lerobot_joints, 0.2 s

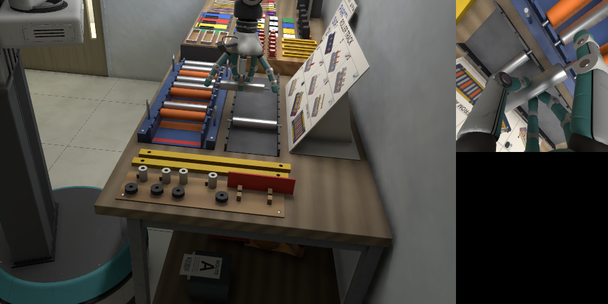R joints 18 41 96 -12 44 -77, 589 -207 916, -5 -14 -99, 37 92 -15, 23, tips 0 -21 146, 95 -31 142, 9 16 145, -9 17 145, -96 -31 141. Torso joints 728. Base. Camera 221 -1242 1425, 26 78 -56, 96 -27 6
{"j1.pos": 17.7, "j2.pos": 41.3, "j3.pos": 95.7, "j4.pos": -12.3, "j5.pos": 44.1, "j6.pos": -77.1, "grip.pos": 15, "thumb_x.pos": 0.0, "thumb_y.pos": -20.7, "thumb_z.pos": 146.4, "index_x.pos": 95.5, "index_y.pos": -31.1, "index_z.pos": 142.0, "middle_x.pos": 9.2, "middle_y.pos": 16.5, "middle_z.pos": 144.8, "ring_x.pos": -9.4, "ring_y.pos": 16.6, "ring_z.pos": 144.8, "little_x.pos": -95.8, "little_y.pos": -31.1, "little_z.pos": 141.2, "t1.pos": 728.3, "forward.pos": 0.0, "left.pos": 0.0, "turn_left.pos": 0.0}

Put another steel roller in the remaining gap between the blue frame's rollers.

{"j1.pos": 18.8, "j2.pos": 34.3, "j3.pos": 107.2, "j4.pos": -6.9, "j5.pos": 38.9, "j6.pos": -81.7, "grip.pos": 5, "thumb_x.pos": 0.0, "thumb_y.pos": 0.4, "thumb_z.pos": 133.4, "index_x.pos": 90.5, "index_y.pos": -29.4, "index_z.pos": 144.3, "middle_x.pos": 6.0, "middle_y.pos": 0.7, "middle_z.pos": 136.6, "ring_x.pos": -6.3, "ring_y.pos": 0.7, "ring_z.pos": 136.8, "little_x.pos": -90.9, "little_y.pos": -29.1, "little_z.pos": 144.2, "t1.pos": 728.3, "forward.pos": 0.1, "left.pos": 0.2, "turn_left.pos": 0.0}
